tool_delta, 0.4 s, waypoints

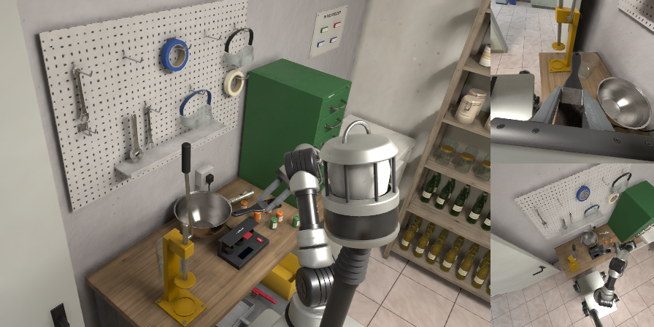R 166 1019 1255, -69 61 -39, -53 -5 85, 50. Camera 1319, 5 55 83, 100 -9 0

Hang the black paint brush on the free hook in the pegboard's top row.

R637560414454514528490
